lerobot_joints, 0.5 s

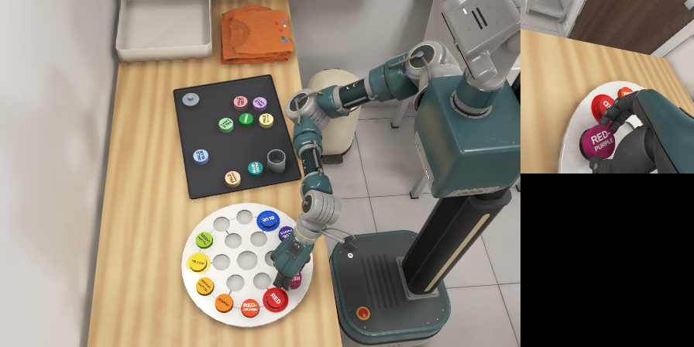R joints 50 16 -80 111 26 -75 47, 411 156 45, 0 0 -100, 74 68 0, 38, tips 15 20 124, 24 73 125, 6 72 125, -10 43 56, -22 42 50. Torso joints 665. Base. Camera 532 599 1232, -5 -54 -84, -99 11 -1
{"j1.pos": 50.0, "j2.pos": 16.2, "j3.pos": -80.2, "j4.pos": 111.4, "j5.pos": 26.1, "j6.pos": -74.6, "j7.pos": 46.8, "grip.pos": 39, "thumb_x.pos": 15.0, "thumb_y.pos": 19.9, "thumb_z.pos": 124.3, "index_x.pos": 23.7, "index_y.pos": 73.2, "index_z.pos": 125.2, "middle_x.pos": 6.2, "middle_y.pos": 72.0, "middle_z.pos": 125.1, "ring_x.pos": -9.9, "ring_y.pos": 42.9, "ring_z.pos": 56.0, "little_x.pos": -22.0, "little_y.pos": 42.2, "little_z.pos": 50.5, "t1.pos": 665.0, "forward.pos": 0.0, "left.pos": 0.0, "turn_left.pos": 0.0}

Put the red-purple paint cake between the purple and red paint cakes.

{"j1.pos": 49.3, "j2.pos": 16.4, "j3.pos": -81.8, "j4.pos": 110.0, "j5.pos": 24.8, "j6.pos": -72.4, "j7.pos": 47.4, "grip.pos": 24, "thumb_x.pos": 15.9, "thumb_y.pos": 31.8, "thumb_z.pos": 122.2, "index_x.pos": 22.9, "index_y.pos": 67.3, "index_z.pos": 124.2, "middle_x.pos": 6.2, "middle_y.pos": 66.8, "middle_z.pos": 123.3, "ring_x.pos": -10.1, "ring_y.pos": 42.3, "ring_z.pos": 55.9, "little_x.pos": -21.6, "little_y.pos": 42.2, "little_z.pos": 50.4, "t1.pos": 665.2, "forward.pos": 0.0, "left.pos": 0.0, "turn_left.pos": 0.0}
